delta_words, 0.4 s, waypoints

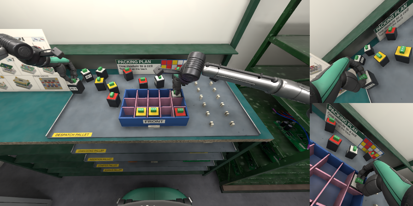R 103 375 407, 2 100 2, 2 -2 100, 11, tips 14 33 124, 24 58 125, 6 59 125, -10 43 56, -22 42 51. L -392 342 450, 0 100 0, -1 0 -100, 9, tips 15 -36 124, 24 -60 125, 7 -60 125, -10 -43 56, -22 -42 51. Base. Head -1 43. Camera 461, 0 75 66, 100 0 0

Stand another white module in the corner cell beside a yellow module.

R up 16 near 1 open 6t500497500i500504500m500502500r500500500l501499501 L right 30 up 71 near 17 tipaway 0 close 9t502480492i498511496m499510496r500500500l501501500 B500500500
